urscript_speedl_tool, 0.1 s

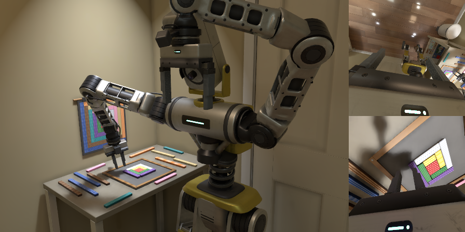R -288 575 1430, 15 99 8, 89 -17 42, 30. L 23 118 660, 0 100 0, -72 0 69, 110. Base. Camera 628, -1 22 97, 100 3 0

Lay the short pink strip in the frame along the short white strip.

speedl(in_tool([0.137, -0.172, -0.010, 0.31, -0.13, 1.39]), a=5) # right
rq_move(186) # right
speedl(in_tool([0.000, 0.000, 0.000, 0.00, 0.00, 0.00]), a=5) # left
rq_move(0) # left
set_base([0.000, 0.000, 0.00])
